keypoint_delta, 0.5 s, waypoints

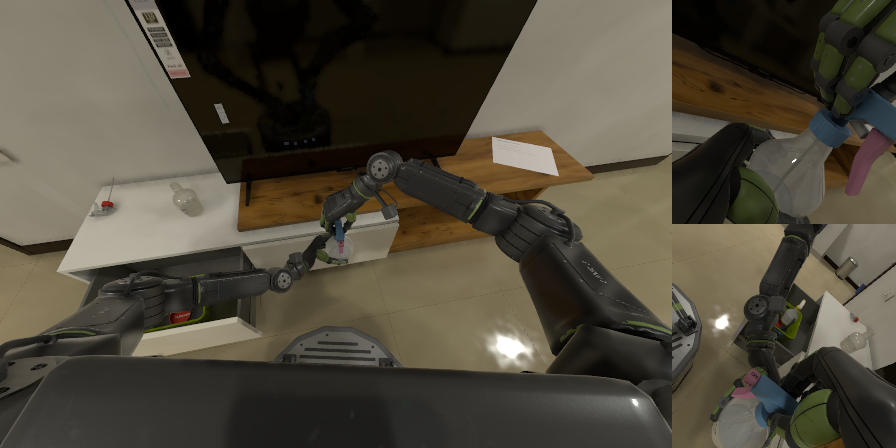R 8 531 345, 1 100 0, -98 1 -20, 13, tips 17 33 124, 21 61 125, 5 60 125, -12 59 122, -27 58 109. L 21 648 346, 94 34 9, 9 -1 -100, 66, tips 15 -6 125, 20 -87 125, 4 -87 125, -13 -87 121, -27 -85 109. Base. Camera 1139, 0 82 57, 100 0 0

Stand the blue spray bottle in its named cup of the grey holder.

R499500501481501479516501518t502535484i499480492m500489495r500495498l500500500 L500500500499500515502500485t502462494i500517499m501513498r500506500l500500500 B500500500
